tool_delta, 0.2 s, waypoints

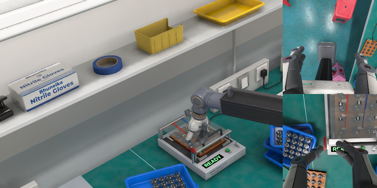R 99 1187 1479, -12 99 10, 80 4 60, 32, tips 0 -26 146, 12 24 147, -12 24 147. L 337 896 669, 0 100 0, -60 0 80, 126, tips 0 75 145, 12 -74 147, -12 -74 147. Camera 1350, -6 53 85, 99 11 0

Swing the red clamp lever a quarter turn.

R497483526500501500490t500506500i500495500m500495500 L500500500500500500500
